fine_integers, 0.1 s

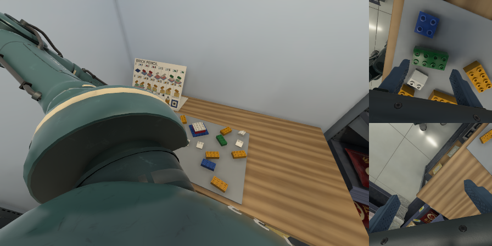R 346 -102 388, 0 0 -100, 0 100 0, 110. L 77 563 58, 0 1 -100, 75 67 1, 70. Base. Head 60 43. Camera 70 71 574, 36 63 -69, 87 -50 0
34608,-10249,38773,1,31416,9,11000,7732,56305,5834,12851,28657,121,6966,0,0,0,10500,7569

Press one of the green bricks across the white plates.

34636,-10229,38733,0,31416,4,11000,7034,56475,5234,12661,28829,141,6966,-8,1,3,10478,7568
